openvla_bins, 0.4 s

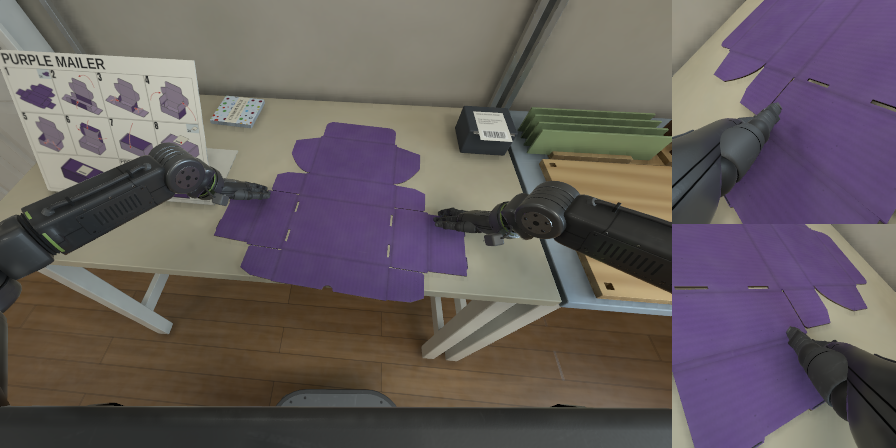R 266 50 627, -5 74 67, -38 -63 67, 25, tips 47 87 62, 23 119 84, 2 130 81, -15 122 81, -34 105 70. L -210 -18 673, 2 74 67, -47 60 -65, 24, tips 47 -87 62, 22 -118 84, 4 -130 84, -15 -122 81, -33 -104 71. Base. Head 0 55. Camera 1373, 0 -56 -83

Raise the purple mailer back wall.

132 161 105 128 111 103 72 128 128 128 128 127 130 129 127 130 128 128 128 128 128 128 116 174 96 128 133 136 67 128 128 128 128 131 131 128 129 129 128 128 128 128 128 128 128 128 128 128 128
